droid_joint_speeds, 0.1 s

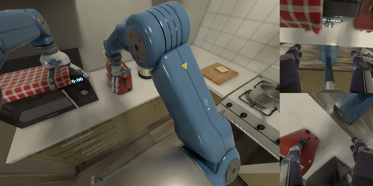R joints 143 -11 79 9 -63 -132, 607 -149 201, 0 0 -100, -70 71 0, 126, tips 0 -75 146, 12 74 147, -12 74 147. L joints 144 -15 59 12 -83 99, 619 91 311, 0 0 -100, 1 -100 0, 126, tips 0 75 145, 12 -74 147, -12 -74 147. Torso joints 775. Camera 148 -38 624, 57 -32 -75, -48 -88 1

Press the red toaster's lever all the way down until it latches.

[-0.13, -0.02, 0.09, 0.02, 0.22, -0.01, 0.00, 0.000, 0.000, 0.000, 0.000, 0.000, 0.000, 0.000, 0.000, 0.000, 0.01, 0.00, 0.02, 0.00, 0.01, 0.00, 0.00, 0.000, 0.000, 0.000, 0.000, 0.000, 0.000, 0.000, 0.000, 0.000, 0.000]
